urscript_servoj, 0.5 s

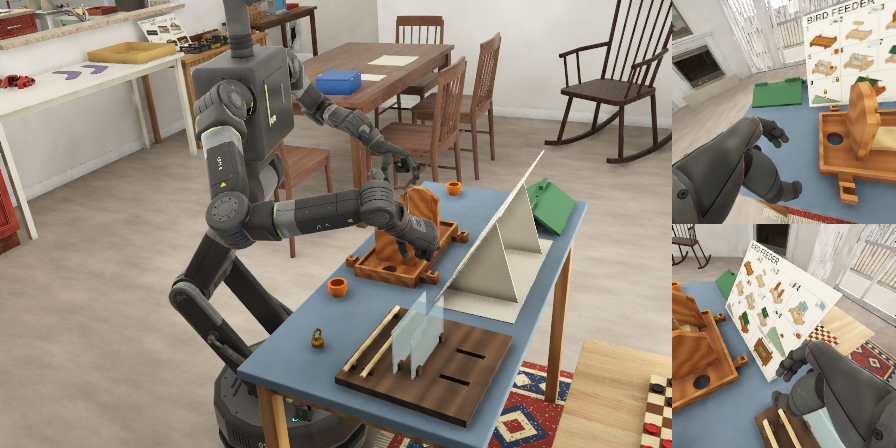R joints 32 55 -21 83 88 -73 -9, 481 -349 174, -21 37 -91, 92 38 -6, 20, tips 15 29 125, 24 64 125, 7 64 125, -10 40 66, -21 39 59. L joints 5 53 -37 133 8 -64 82, 371 188 113, 18 -33 -93, -96 -25 -10, 60, tips 15 -9 124, 24 -84 125, 7 -84 125, -9 -40 66, -21 -40 59. Torso joints 363. Base. Camera 655 -1562 860, -25 86 -44, 97 24 -8
servoj([0.5576, 0.9531, -0.3633, 1.4428, 1.5413, -1.2691, -0.1636]) # right
rq_move(202) # right
set_thumb([0.015, 0.029, 0.125]) # right
set_index([0.024, 0.064, 0.125]) # right
set_middle([0.007, 0.064, 0.125]) # right
set_ring([-0.010, 0.040, 0.066]) # right
set_little([-0.021, 0.039, 0.059]) # right
servoj([0.0869, 0.9285, -0.6389, 2.3214, 0.1469, -1.1117, 1.4248]) # left
rq_move(95) # left
set_thumb([0.015, -0.009, 0.124]) # left
set_index([0.024, -0.084, 0.125]) # left
set_middle([0.007, -0.084, 0.125]) # left
set_ring([-0.009, -0.040, 0.066]) # left
set_little([-0.021, -0.040, 0.059]) # left
set_torso([0.363])
set_base([0.000, 0.000, 0.0000])

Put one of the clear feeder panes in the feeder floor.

servoj([0.4459, 1.0448, -0.2604, 1.3791, 1.4607, -1.0744, 0.0465]) # right
set_thumb([0.015, 0.029, 0.124]) # right
set_index([0.024, 0.065, 0.125]) # right
set_ring([-0.010, 0.040, 0.067]) # right
set_little([-0.021, 0.039, 0.060]) # right
rq_move(94) # left
set_little([-0.021, -0.039, 0.059]) # left
